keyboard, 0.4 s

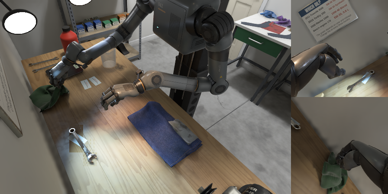R -456 691 757, -27 96 4, -65 -15 -75, 0, tips 18 49 120, 24 57 124, 6 58 125, -13 52 121. L -140 581 528, -60 78 -19, 66 62 42, 30, tips 17 -24 124, 26 -70 125, 6 -70 124, -15 -70 121. Base. Camera 829, 2 71 70, 100 -3 0

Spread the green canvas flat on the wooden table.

R> d21 r50 s5 k4 e3 l1 thumb 0 3 -2 index 0 -2 -1 middle 0 -1 -1 ring 0 -1 0
